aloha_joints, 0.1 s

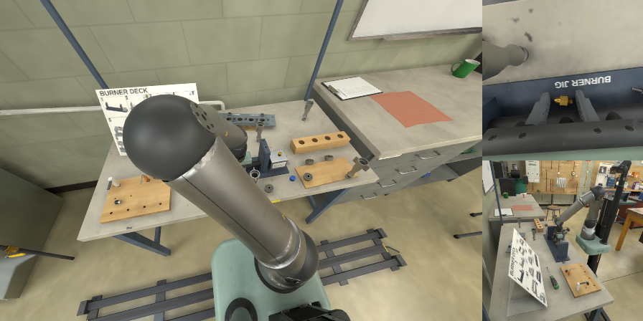R joints -66 32 -64 133 46 42 -30, 393 70 21, 0 0 -100, 3 100 0, 42. Torso joints 433. Base. Camera 5 135 636, 59 -12 -80, -20 -98 0
[-1.156, 0.567, -1.122, 2.319, 0.807, 0.732, -0.524, 0.38, 0.433, 0.000, 0.000, 0.000]

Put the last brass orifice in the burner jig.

[-1.157, 0.568, -1.121, 2.317, 0.807, 0.733, -0.522, 0.02, 0.433, 0.000, 0.000, 0.000]
